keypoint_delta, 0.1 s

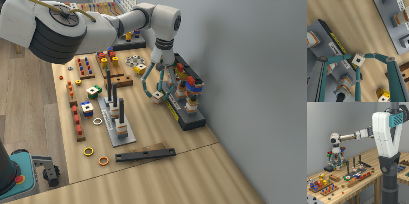R 65 585 733, 0 100 0, -76 0 65, 52, tips 0 -32 199, 28 16 199, -28 16 200. Base. Camera 630, 5 65 76, 100 -8 0

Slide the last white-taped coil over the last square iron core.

R499511500502500500502501499t500500500i500500500m500500500 B500500500
